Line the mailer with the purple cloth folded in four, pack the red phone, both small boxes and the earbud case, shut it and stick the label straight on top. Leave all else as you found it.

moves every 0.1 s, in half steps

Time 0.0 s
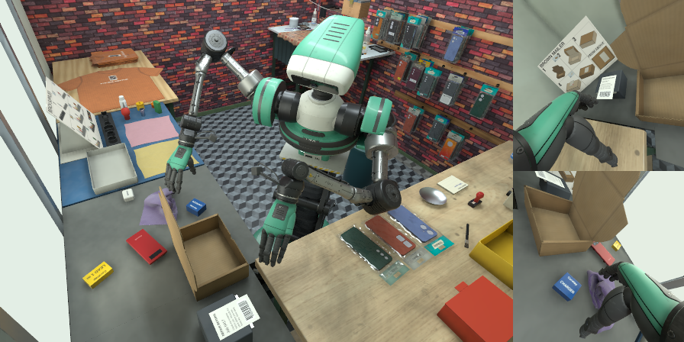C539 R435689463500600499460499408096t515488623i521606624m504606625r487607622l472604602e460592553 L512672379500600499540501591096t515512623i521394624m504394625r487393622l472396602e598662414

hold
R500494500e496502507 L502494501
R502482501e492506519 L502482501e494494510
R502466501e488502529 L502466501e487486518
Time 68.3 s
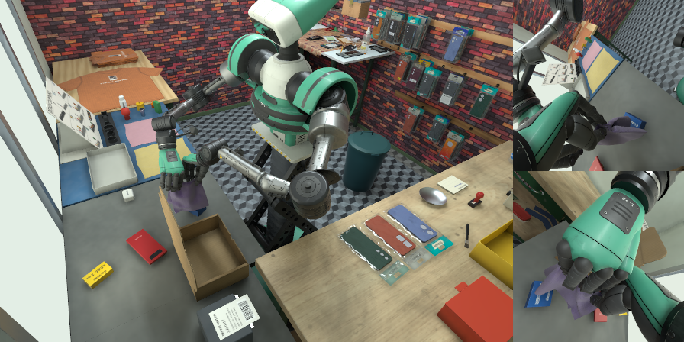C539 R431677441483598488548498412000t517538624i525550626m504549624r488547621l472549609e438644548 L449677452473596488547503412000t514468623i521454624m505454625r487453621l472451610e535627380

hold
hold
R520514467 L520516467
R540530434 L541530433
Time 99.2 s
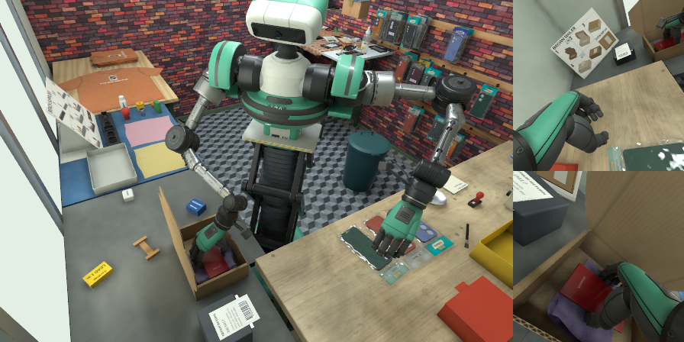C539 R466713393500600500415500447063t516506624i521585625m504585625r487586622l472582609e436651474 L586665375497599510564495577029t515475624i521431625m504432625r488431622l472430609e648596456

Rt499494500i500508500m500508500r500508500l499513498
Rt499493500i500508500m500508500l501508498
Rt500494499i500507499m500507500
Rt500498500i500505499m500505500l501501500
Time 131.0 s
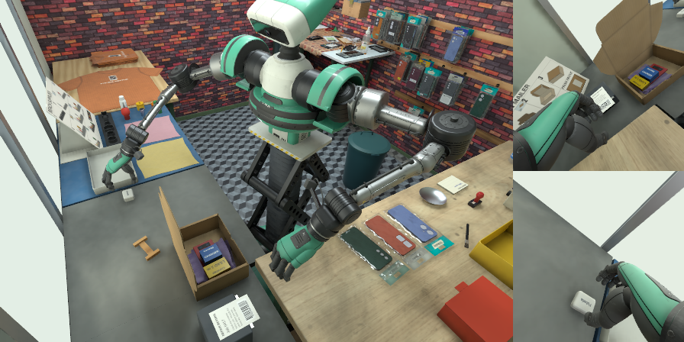C539 R371699468500600500411500454064t515507625i521586625m504587626r488587621l472589609e424626556 L522665359502599510593495537029t515475624i521431625m504432625r488431622l472430609e616596400

hold
hold
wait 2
R503536503
R505572504
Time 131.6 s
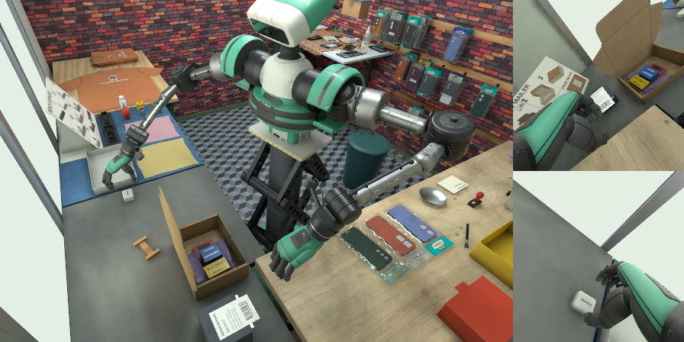C539 R371701468500600500411500454064t515507625i521586625m504587626r488587621l472589609e425627555 L522665359502599510593495537029t515475624i521431625m504432625r488431622l472430609e616596400

R505580504
R502562501
R500534500
hold
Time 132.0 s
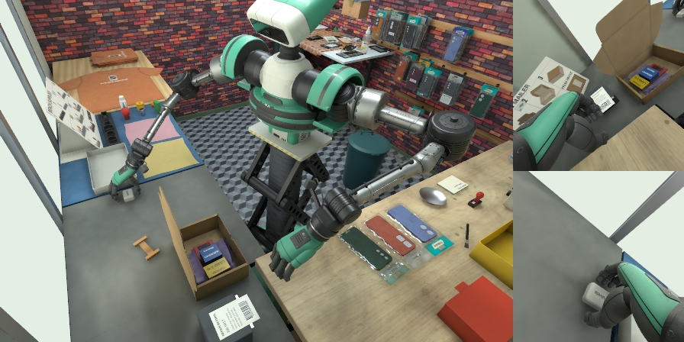C539 R372715469500600500411500454064t515507625i521586625m504586625r488587621l472589609e426633552 L522665359502599510593494537029t515475624i521431625m504432625r488431622l472430609e616596400

R500500500
Rt500502500i500497500m500497500r500497500l500499500
Rt500508500i500492500m500492500r500491500l500493500
Rt500511500i500488500m500488500r500488500l500490500
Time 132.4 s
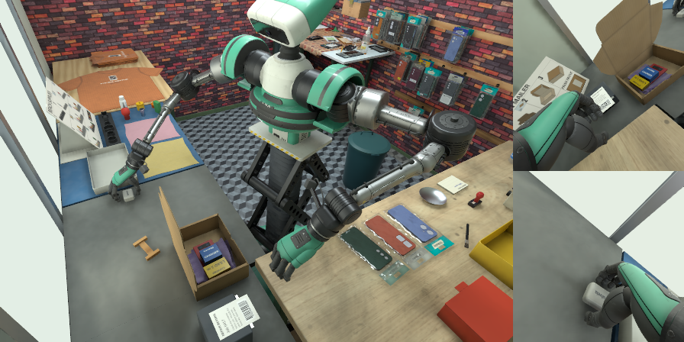C539 R371715469500600500411500454059t515510625i521583625m504584626r488584621l472586610e426633552 L522665359502599510593495537029t515475624i521431625m504432625r488431622l472430609e616596400

Rt500511500i500488500m500488500r500488500l500489500
Rt500510500i500488500m500488500r500488500l500490500
Rt500510500i500495500m500494500r500495500l500490500
Rt500498500i500499500m500494500r500495500l500497500
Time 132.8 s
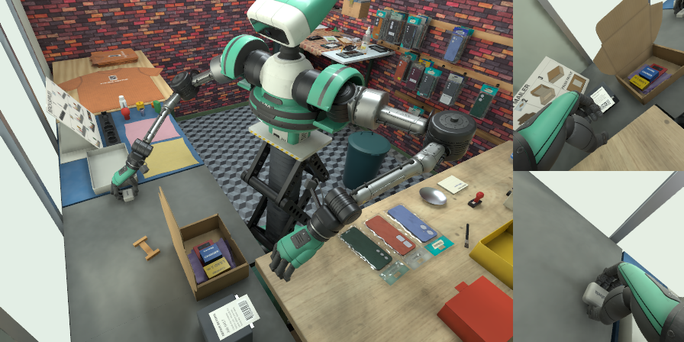C539 R371715469500600500411500454037t515519625i521571626m504571626r488571622l472573610e426633552 L522665359502599510593495537029t515475624i521431625m504432625r488431622l472430609e616596400

Rt500503499i500498499m500500499r500499500l500495500
Rt500508498i500495499m500498499
Rt501514497i500494499
Rm500498499r500499500
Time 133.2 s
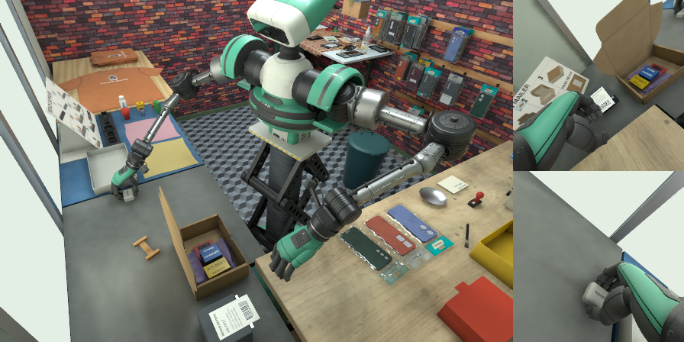C539 R372715469500600500411500454036t515519624i521570625m504571625r488570622l472568610e426633552 L522665359502599510593494537029t515475624i521431625m504432625r488431622l472430609e616596400

Rt500513498i499493499m500496499l500498500
Rt500512498i499492498
Rr500498499
hold
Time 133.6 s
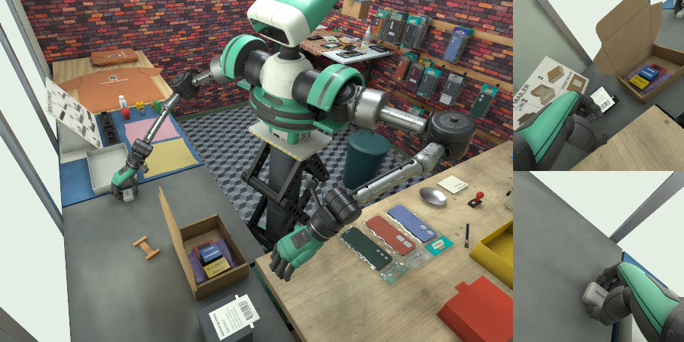C539 R372715469500600500411500454035t516520624i521570625m504570625r487570622l472566610e426633552 L522665359502599510593495537029t515475624i521431625m504432625r488431622l472430609e616596400

R501494498
R510472495
R523450488
R553448474500502500500
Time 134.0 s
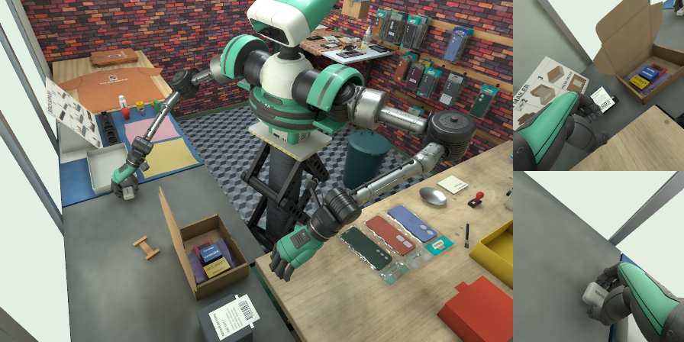C539 R374710467500600500411500454035t516520624i521570625m504570625r487570621l472566610e426631553 L522665359502599510593494537029t515475624i521431625m504432625r488431622l472430609e616596400

R582458462
R596466455t499512498i500493499r500499500e499502492
R597470453e499508483
R597474451e501516474
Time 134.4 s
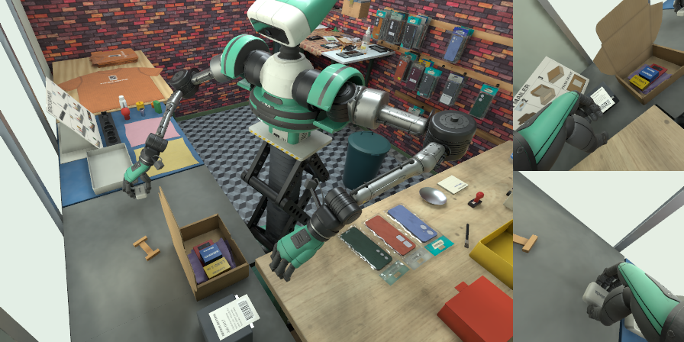C539 R392701458499600499411499455036t515520624i521570625m504570625r487570622l472566610e426631552 L522665359502599510593495537029t515475624i521431625m504432625r488431622l472430609e616596400

R597480451e503524469
R595478449500500500500e504524459
R596480448e506528453
R595480446e508530444
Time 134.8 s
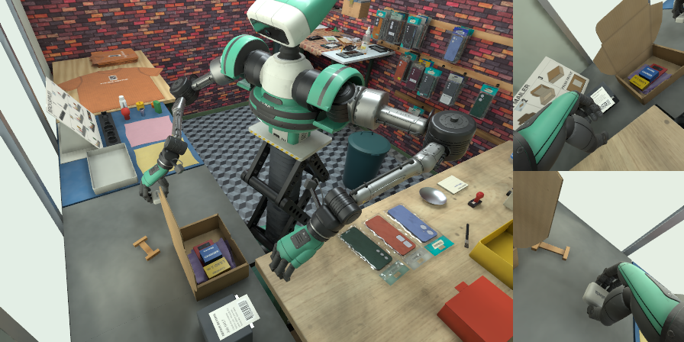C539 R412697447499600499411499455036t515520624i521570626m504570625r487570622l472566610e427637544 L522665359502599510593494537029t515475624i521431625m504432625r488431622l472430609e616596400

R593482442e512530437
R590484440500498500500e515530429
R590486437e522528424
R587488434e527526418
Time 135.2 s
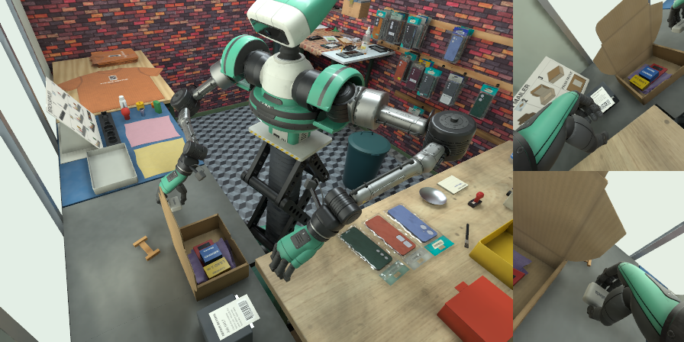C539 R432694435499600499411499455036t515520624i521570626m504570625r487570622l472566610e430643529 L522665359502599510593494537029t515475624i521431625m504432625r488431622l472430609e616596400

R583488429500498500500e531522414
R580492426e536518410
R577494421e543512408
R574498418500498500500e549506408
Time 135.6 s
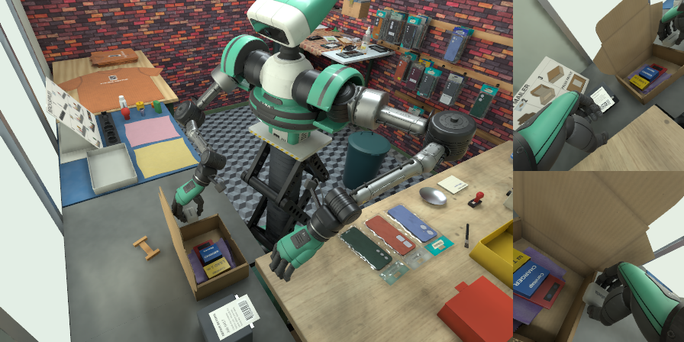C539 R448692419500600500411499454036t515520624i521570626m504570625r487570622l472566610e438647510 L522665359502599510593494537029t515475624i521431625m504432625r488431622l472430609e616596400

R567510420e552504416
R546544442501496498500e546510445
R523568470e535514477
R505554491e518512497
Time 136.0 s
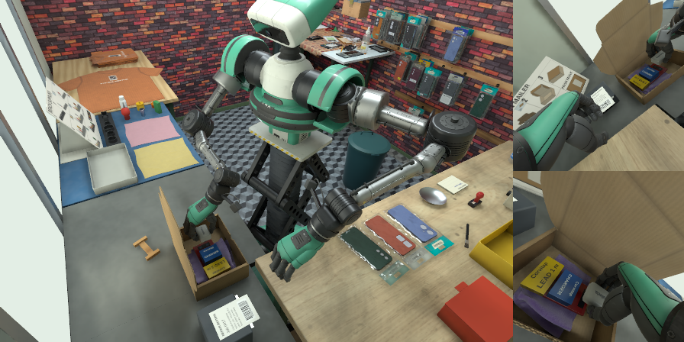C539 R459700406500600501412500452036t515520624i521570626m504570625r487570622l472566610e447649497 L522665359502599510593495537029t515475624i521431625m504432625r488431622l472430609e616596400

R500522500e506506502
Re497502503
hold
R499502502
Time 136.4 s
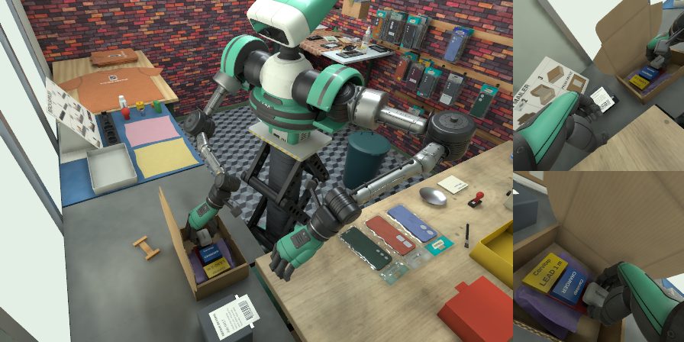C539 R459703406500600500412500452036t515520624i521570626m504570625r487570622l472566610e448649498 L522665359502599510593494537029t515475624i521431625m504432625r488431622l472430609e616596400

R503522500
R504540498
R504532498
R502512501
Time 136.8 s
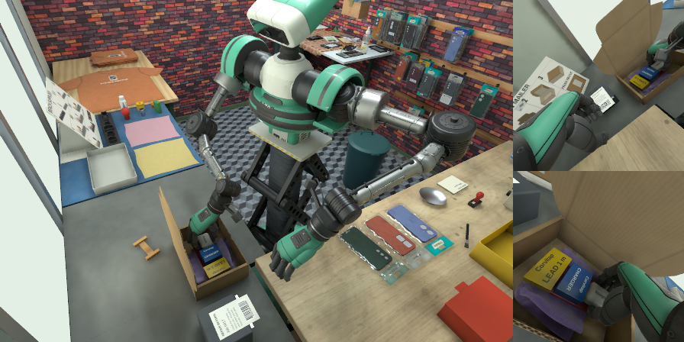C539 R459709406500600501412500452036t515520624i521570626m504570625r487570622l472566610e450651497 L522665359502599510593495537029t515475624i521431625m504432625r488431622l472430609e616596400

hold
hold
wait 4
R498498499
hold
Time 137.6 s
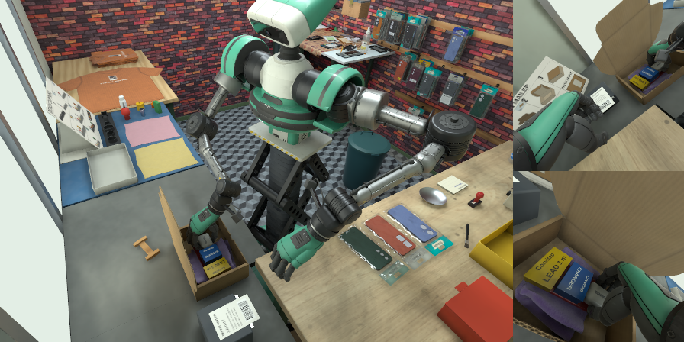C539 R459709406500600500412500452036t515520624i521570626m504570625r487570622l472566610e450651498 L522665359502599510593495537029t515475624i521431625m504432625r488431622l472430609e616596400

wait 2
Rt499506499i500496499m500498499
Rt501500500i500499500m500499500r500499500
Rt500499500i500501500m500501500r500501500l500501500
Rt500499500i500502500m500502500r500502500l500502500
Rt500499500i500503500m500503500r500503500l500503500
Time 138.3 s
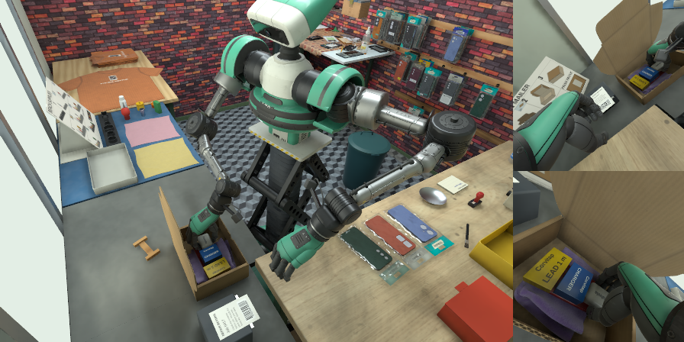C539 R459709406500600500412500452039t515518625i521572626m504572626r487571622l472567610e450651497 L522665359502599510593495537029t515475624i521431625m504432625r488431622l472430609e616596400

Rt500498500i500503500m500503500r500504500l500504500
Rt500495500i500507500m500507500r500507500l500510500
Rt500497500l500512500
Ri500504500m500504500
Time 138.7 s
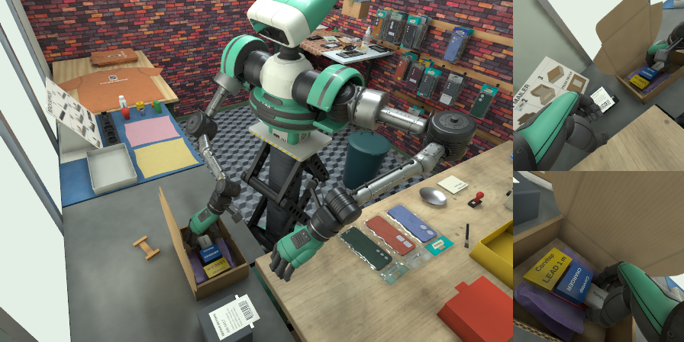C539 R459709406500600500412500452049t515514625i521578626m504578626r487578622l472577610e450651497 L522665359502599510593495537029t515475624i521431625m504432625r488431622l472430609e616596400

hold
Rt500501500
hold
hold
R500458500t500506500i500495500m500495500r500495500l500496500 L461502491505494497500
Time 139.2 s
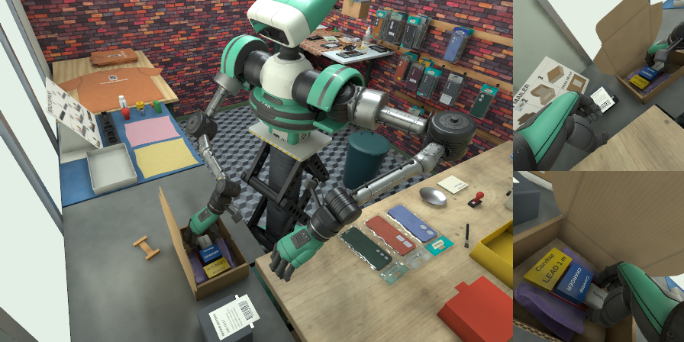C539 R459708406500600501412500452049t515515624i521579626m504579626r487579622l472581610e450651497 L522665359502599510593494537029t515475624i521431625m504432625r488431622l472430609e616596400

R500416500499500502500l500491500 L422504481511486493500
R501398496497500503500i500494500m500495500r500495500e478472489 L405504470515484494500
R502400491496500505500t500504500i500494500m500495500r500495500l500497499e481468482 L410502461520486498500
R506398487496500505500t500504500m500495500r500496500l500498500e488468477 L417502453522488505500
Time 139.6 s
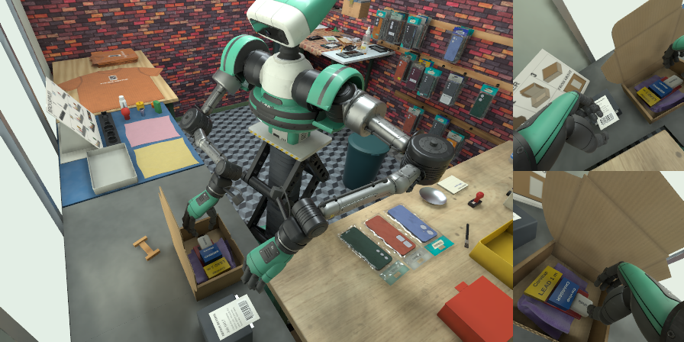C539 R459687404497600498412497452035t515521625i521571626m504572626r487572622l472573609e446646496 L503665352504597523588486545029t515475624i521431625m504432625r488431622l472430609e601605388

R510398485495500506500t500502500i500498500m500499500l500499500e493470474 L423504448521490510500
R509398484495500506500t500507499i500496499m500498499e496468471 L424506447520492514500
R506398484496500507500t500501500i500499500m500499500e496466468 L421508451520496520500
R500400484496500507500t500501500e497462466 L416510469518500523500
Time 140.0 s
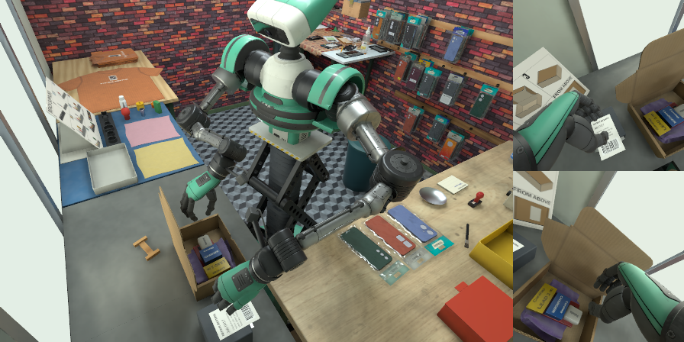C539 R461666401493600494413491452028t515525624i521568625m504570625r487570622l472572609e445639490 L486666343492592538588488547029t515475624i521431625m504432625r488431622l472430609e583612382

R494400482496500505500e497458469 L414512487516504524500
R486400480496500505500t500499500e496454471 L412512502514508527500
R477406478498500506500e496452471 L419512510512510526500
R464416472e487440476 L448508509507506516500
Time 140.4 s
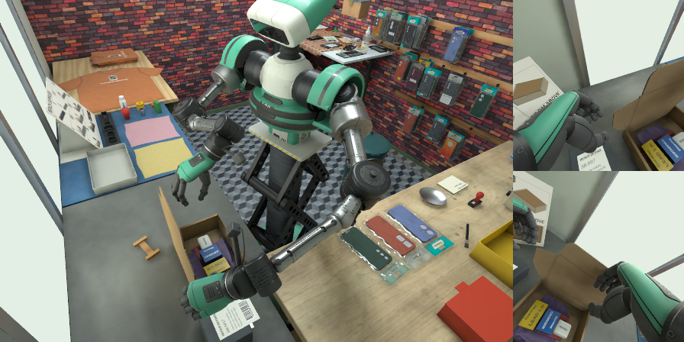C539 R457645396489599492413487453030t515524624i521569626m504569625r487570622l472572609e444630483 L467669344480585549591499540029t515475624i521431625m504432625r488431622l472430609e566620381

R450424463500500503500e477418481 L482502503
R435448456e479422488 L500498500499500502500
R431472455502500501500e491448489 L503500500
R454490471
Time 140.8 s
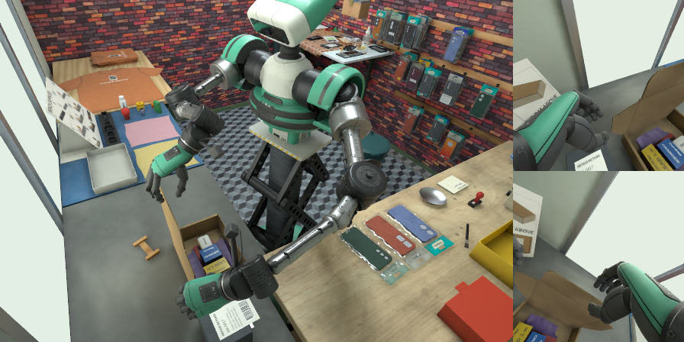C539 R444636388488599494413486452030t515524624i521569626m504569626r487570622l472572609e440615480 L467669344479585549592500540029t515475624i521431625m504432625r488431622l472430609e564620381

R482498490
hold
hold
L502498501
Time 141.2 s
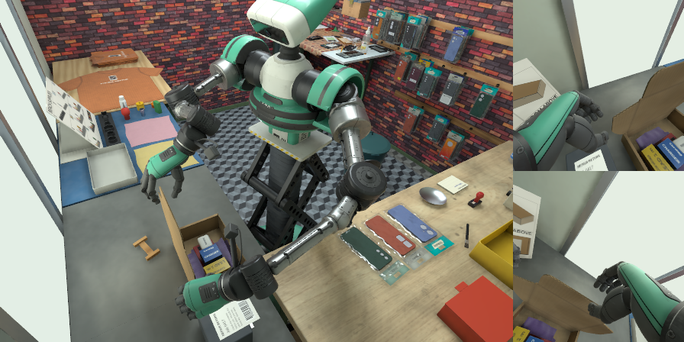C539 R443636387488599493413486452030t515524624i521569626m504569626r487570622l472572609e440615480 L467669344479585549592500540029t515475624i521431625m504432625r488431622l472430609e564621381

hold
hold
R502502501
hold
hold
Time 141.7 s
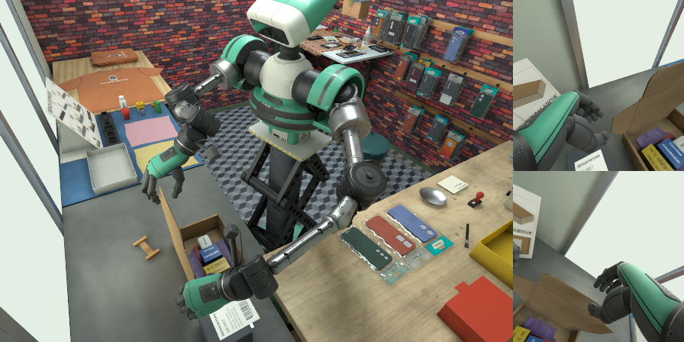C539 R443636387488599493413486452030t515524624i521569626m504569626r487570622l472572609e440615480 L467669344479585549592500540029t515475624i521431625m504432625r488431622l472430609e564621381

hold
Re508512496
R501498498e524538494
Re537556490
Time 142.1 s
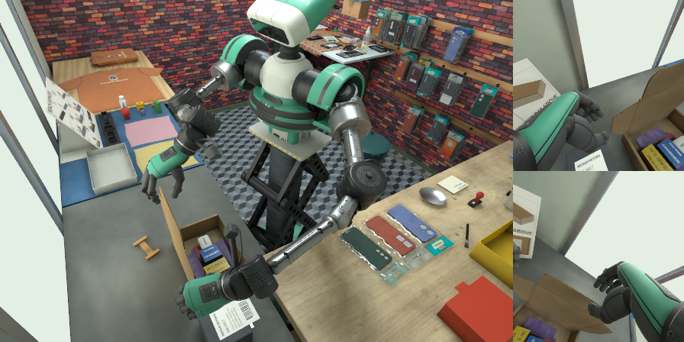C539 R443636387488599493413486452030t515524624i521569626m504569626r487570622l472572609e442618479 L467669344479585549592500540029t515475624i521431625m504432625r488431622l472430609e564620381

Re545560491
Re549556489
Re553552490
Re559548489
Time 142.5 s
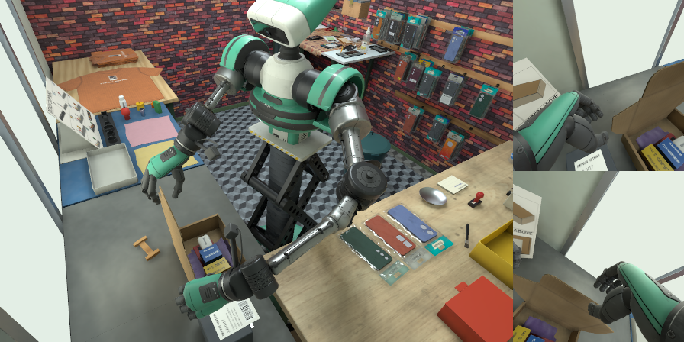C539 R443636387488599493413487452030t515524624i521569626m504569626r487570622l472572609e452630477 L467669344479585549592500540029t515475624i521431625m504432625r488431622l472430609e564621381

Re557538491
R500500500
hold
hold
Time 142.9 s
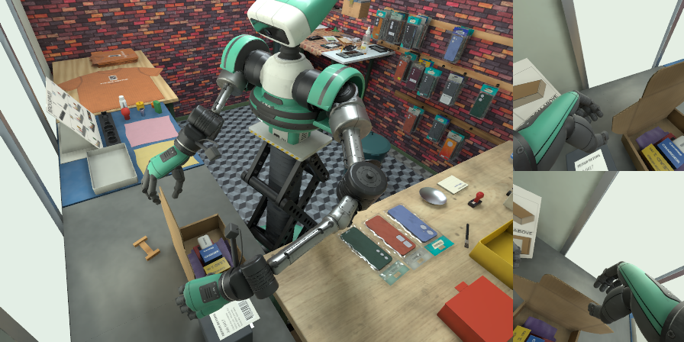C539 R443636387488599494413486452030t515524624i521569626m504569626r487570622l472572609e460635475 L467669344479585549592500540029t515475624i521431625m504432625r488431622l472430609e564620381

R502526501e492508509 L488498524500498500500
R504552501e479512519 L478498544
R504566501500502500500e471510522 L474498556500496500500
R504560501e473506519 L476500553
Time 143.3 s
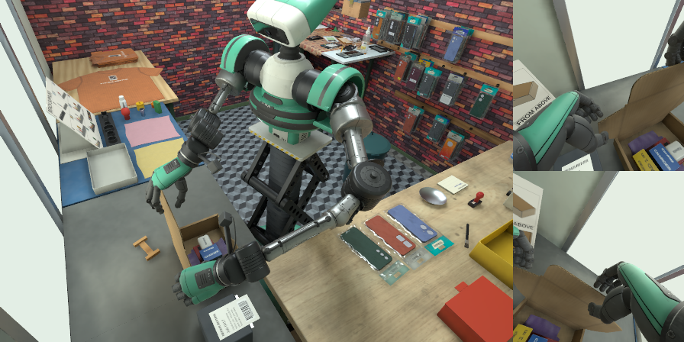C539 R444647387487599494413486453030t515524624i521569626m504569626r487570622l472572609e456637479 L463669353478585548591500542029t515475624i521431625m504432625r488431622l472430609e567620381

R503538500e483502511 L484500534500498500500
hold
hold
Rt500503500i500496500m500497500r500497500l500497500 Lt500498500i500503500m500502500r500503500l500503500
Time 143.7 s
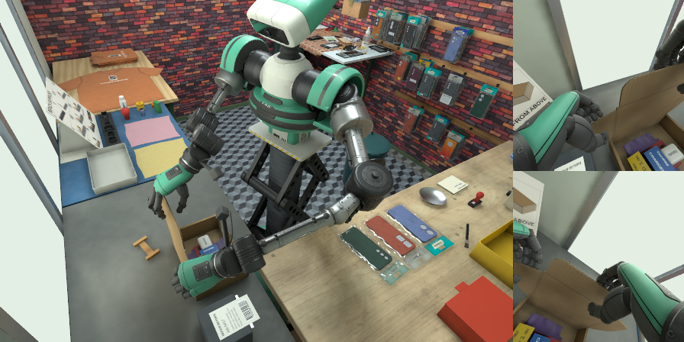C539 R444650387488599494413486453030t515524624i521569626m504569626r487570622l472572609e454637480 L461669355477585548590500543029t515475624i521431625m504432625r488431622l472430609e568620381

Rt500505500i500494500m500495500r500495500l500495500 Lt500496500i500505500m500504500r500505500l500505500
Ri500494500m500494500r500495500l500495500 Li500505500l500505500
Rt500504500i500494500m500494500r500495500l500494500 Lt500496501i500506500m500504501r500505500l500506500
Rt500504500i500494500m500494500r500495500l500494500 Lt500497501i500506500m500504501r500505500l500506500
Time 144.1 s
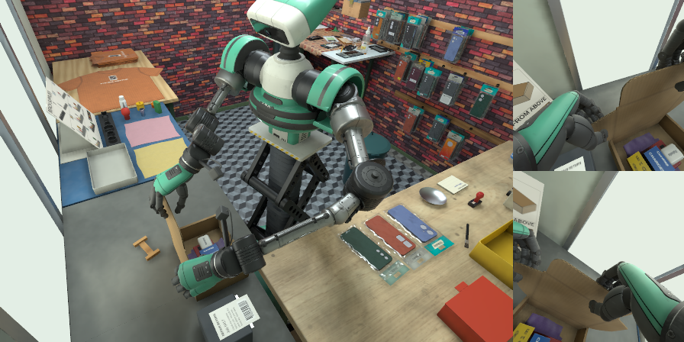C539 R444650387488599494413486453017t515530624i521562626m504562626r487564622l472565610e454637480 L461669355477585548590500543019t515471625i521438626m504436625r488437622l472436609e568620381

Rt500504500i500494500m500494500r500495500l500494500 Lt500496500i500506500m500505500r500505500l500506500
Rt500504500i500493500m500494500r500495500l500494500 Lt500494500i500506500m500506500r500505500l500506500
Rt500504500i500493500m500494500r500495500l500494500 Lt500494500i500506500m500506500r500505500l500506500
Rt500504500i500493499m500494499r500495500l500494500 Lt500495500i500506500m500505500r500505500l501506500
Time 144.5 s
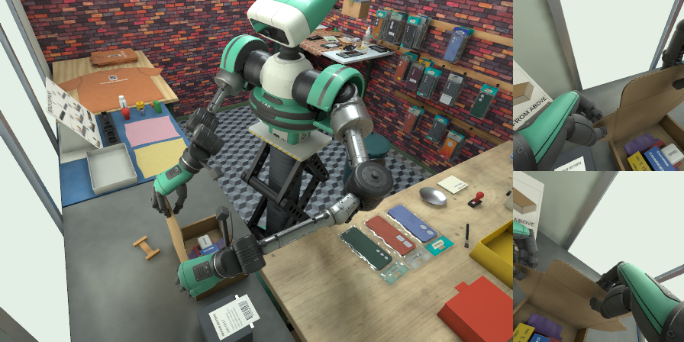C539 R444650387488599494413486453005t515534624i521554626m504555626r487558622l472557610e454637480 L461669355477585548590500543006t515465625i521445626m504443626r488444622l472444610e568620381

Rt500505500m500495499r500494500l500495500 Lt500494500i500505500m500506500r500505500
R502500501499500502500t500505500i500498499r500494500 Lt500499499m500506499r500505500
R505500504494500510500t500501500m500499500r500495500l500497500e488500508 Lt501493498i500504498m500501499r500506500l500504500
R506500505489500519500t501508497i499495498m500498499r500494500l501495500 Lt501486494i500507496m500501498
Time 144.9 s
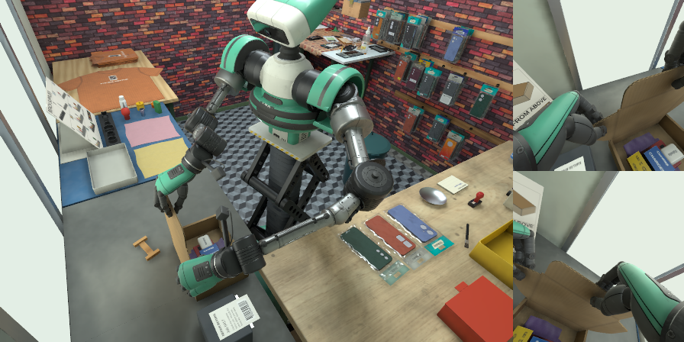C539 R444650387483598491414480454001t515536625i521552625m504552625r487552622l472553610e453637481 L461669355477585548591500543000t515464625i521449626m504448625r488449622l473448610e568620381

R508502506488500524500t502515494i499491497m500496498r501497499l501498499 Lt502478491i499510495m500502497r500503499
R509504505487500525500t502521492i499489496r501496498l501497499 Lr501504498
R509504505487500525500t502520492r501496498l501497499 L500498500t502481493m500503499r501505498
R509504505487500525500t502520492i499489496m501496498r501496498l501498499 Li500511496
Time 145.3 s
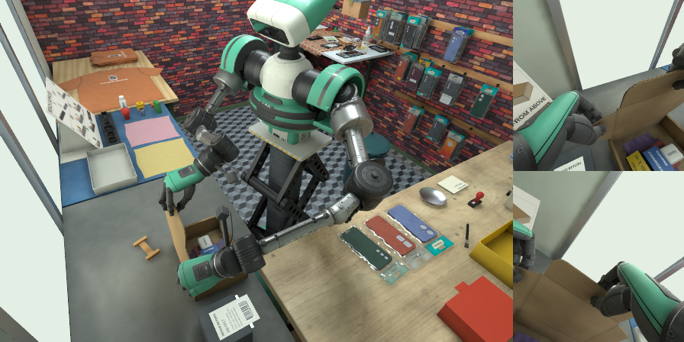C539 R445650388465592482419461456000t515537624i521550625m504551625r487551622l472553610e451640484 L461669356477585548591500542000t515461624i520448625m504448624r488450622l473450610e568620381

R510506506484502528500l502497499 Lr501504498
R512508507481502531500 Lr501504498
R512510507480502533500r500497499l501497499
R512512507480502533500
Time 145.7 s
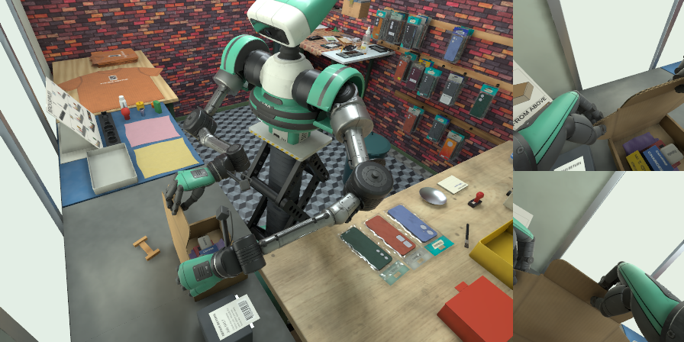C539 R448650389446579471431439463000t515537624i521550626m505551625r487551622l472553610e451642487 L461669355477585548591500542000t515462624i521449625m504448624r488450622l473450610e568620381

R510512506481502531500
R510514506483500530500e499504504
R510516506484500528500e499502502
R510518506485502527500
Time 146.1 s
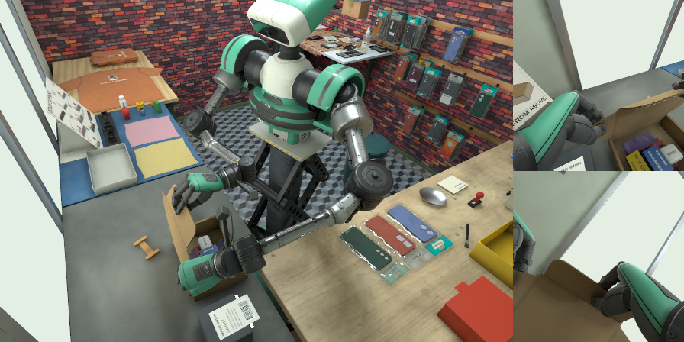C539 R450651390431562462446421470000t515537624i522551626m505551625r487551622l472553610e450644488 L461669356477585548591500542000t515462624i521449625m504448624r488450622l473450610e568620381

R512526507487502525500r501496498l502497499
R515536510488502521500t501515495i499491497m500497499r501497499l501498499
R513544516493500512500t500504499i499497499m500499500r500499499l500499500
R509548518t500498501i500499500m500499500r500500499l499501500
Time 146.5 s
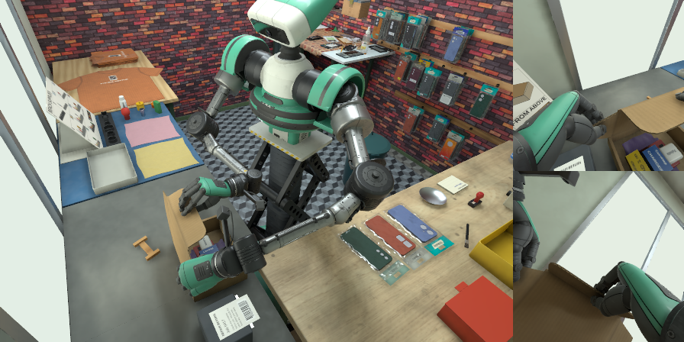C539 R454656392424549458457413476000t516538624i522552626m504553626r487552622l472552610e452646489 L462669356477585548591500542000t515462624i521449625m504448624r488449622l473450610e568621381

R504550517503502497500t500498500i500501500m500500499r500501500l499503501
R502550513505504491500t500500499i500497499m500497498r500499500l500501500
R499552510510502485500t500502499i499496499m500495498r501497499l500501500
R494552508513502482500t500502499i499498499m500494497r501499498l500504500
